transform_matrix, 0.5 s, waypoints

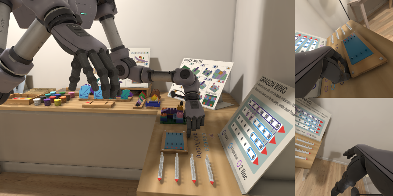R 451 -330 308, 0 0 -100, 100 0 0, 96, tips 15 -12 123, 26 105 124, 5 106 125, -16 106 122, -40 102 103. L 492 214 16, 0 1 -100, -47 88 0, 9, tips 15 -31 125, 22 -65 126, 5 -44 74, -11 -40 66, -27 -38 60. Base. Camera 797 -720 414, -46 85 -25, 88 48 -1
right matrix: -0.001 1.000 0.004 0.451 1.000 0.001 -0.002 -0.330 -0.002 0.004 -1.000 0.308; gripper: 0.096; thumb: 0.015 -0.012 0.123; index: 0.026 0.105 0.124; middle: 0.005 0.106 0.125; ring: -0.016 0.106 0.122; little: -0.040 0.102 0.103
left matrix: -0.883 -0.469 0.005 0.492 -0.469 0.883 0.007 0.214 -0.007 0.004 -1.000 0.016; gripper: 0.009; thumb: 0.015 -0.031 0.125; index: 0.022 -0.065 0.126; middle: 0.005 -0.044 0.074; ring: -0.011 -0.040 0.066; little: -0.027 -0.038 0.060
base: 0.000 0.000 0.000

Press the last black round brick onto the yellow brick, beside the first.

left matrix: -0.883 -0.469 0.005 0.491 -0.469 0.883 0.007 0.215 -0.007 0.004 -1.000 0.015; gripper: 0.000; thumb: 0.016 -0.042 0.122; index: 0.021 -0.054 0.123; middle: 0.005 -0.044 0.071; ring: -0.011 -0.040 0.062; little: -0.027 -0.038 0.057
